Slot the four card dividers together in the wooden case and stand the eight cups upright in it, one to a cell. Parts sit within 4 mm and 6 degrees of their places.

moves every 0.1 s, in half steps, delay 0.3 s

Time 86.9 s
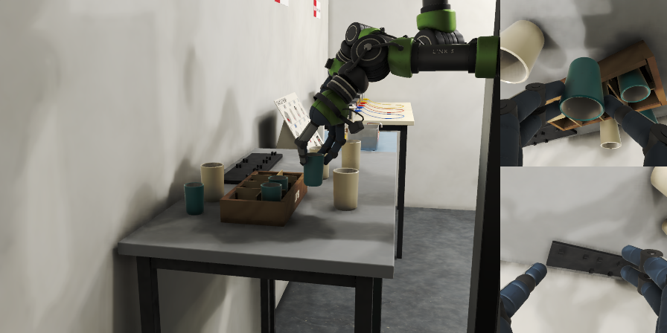C512 R559540680460591487522496402077t500452646i512547647m488546647e618500592 L531554528476592532419500441036t500527645i512473647m488473646e638495484

L457526587500506500500
L470532560
L483526533
L496516513
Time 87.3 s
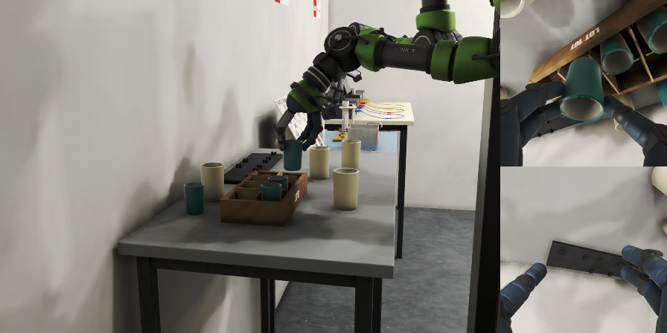C512 R558540681460591487522496402077t500452646i512547647m488546647e618500592 L521551546478592533417500444036t500527645i512473647m488473646e620500487

hold
hold
hold
hold
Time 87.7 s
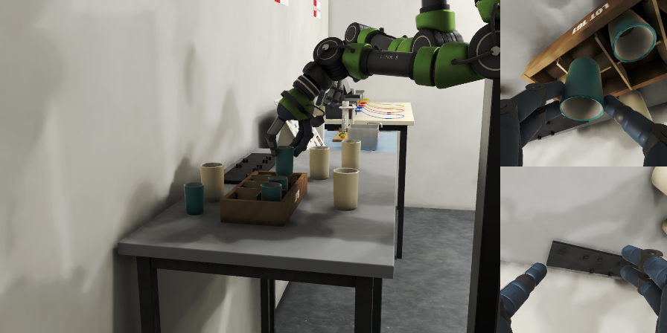C512 R558540681460591487522496402077t500452646i512547647m488546647e618500592 L518556553479592533416500446036t500527645i512473647m488473646e613501492

L499502498
L499506498
L501518497
L501532497
L504544498
